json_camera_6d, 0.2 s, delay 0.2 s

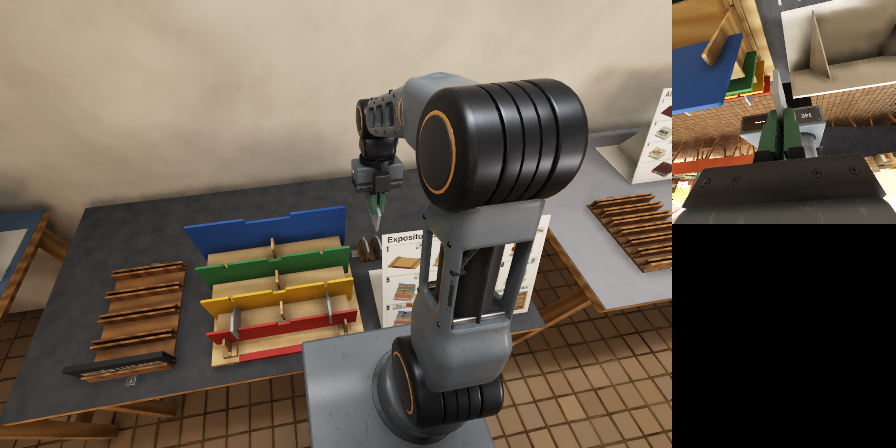R 88 -41 661, 6 82 57, 99 -13 9, 5. Base. Camera 848, 0 -58 -81
{"arm": {"position": [0.088, -0.041, 0.661], "rotation": [-0.151, -0.557, 0.817, 0.987, -0.132, 0.092], "gripper": 0.005}, "base": [0.000, 0.000, 0.000]}

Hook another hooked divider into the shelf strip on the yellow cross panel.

{"arm": {"position": [0.008, 0.018, 0.631], "rotation": [-0.158, -0.549, 0.821, 0.986, -0.137, 0.098], "gripper": 0.000}, "base": [0.000, 0.000, 0.000]}
